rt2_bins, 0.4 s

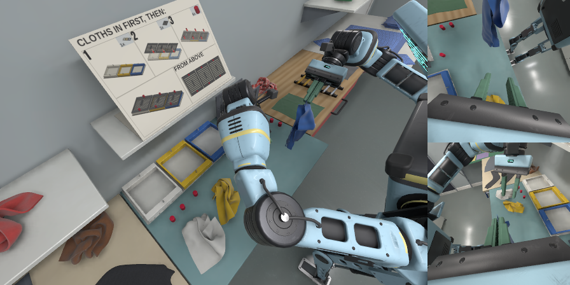R 442 33 404, 0 82 -57, 100 0 0, 3. L 490 194 323, -26 -37 -89, -85 53 3, 34. Base. Camera 280 601 821, 50 -41 -76, -71 -69 -9

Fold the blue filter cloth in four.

0 128 128 128 128 128 128 248 130 92 161 108 141 96 182 128 128 128
